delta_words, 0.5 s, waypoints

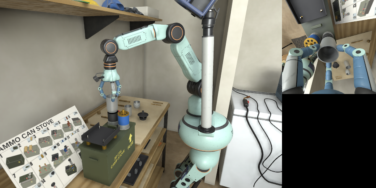R -155 324 862, -2 100 1, -38 -1 92, 52, tips 0 -35 146, 26 16 146, -31 17 146. Base. Camera 659, 0 34 94, 100 0 0

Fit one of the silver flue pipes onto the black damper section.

R down 12 tipright 1 close 14t500517495i487492496m518484492 B500501500
